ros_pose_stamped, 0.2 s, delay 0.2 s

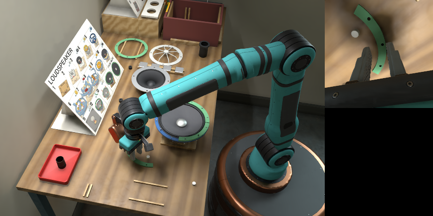R 645 311 862, -1 0 -100, 47 88 0, 26. Base. Camera 448 965 1848, 11 -67 -73, -98 -18 3
pose: {position: {x: 0.6446, y: 0.3109, z: 0.8620}, orientation: {x: -0.245, y: -0.970, z: 0.001, w: 0.002}}
gripper: {position: 0.0261}
base: {forward: 0.0000, left: 0.0000, turn_left: 0.000}

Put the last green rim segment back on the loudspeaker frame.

pose: {position: {x: 0.6498, y: 0.3127, z: 0.8515}, orientation: {x: -0.261, y: -0.965, z: -0.001, w: 0.002}}
